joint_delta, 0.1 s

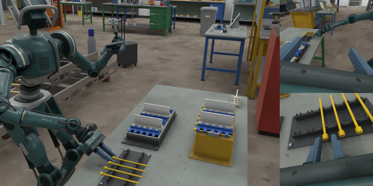R joints 54 54 -72 82 21 -31 -119, 654 -349 27, 84 0 -54, 0 -100 0, 23. L joints 17 41 24 115 -57 88 -51, 374 248 319, 18 -98 -11, -96 -16 -22, 110. Torso joints 407. Base. Camera 1089 -1215 709, -31 87 -37, 94 35 2

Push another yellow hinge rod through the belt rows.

R500500500499500500500477 B500500500
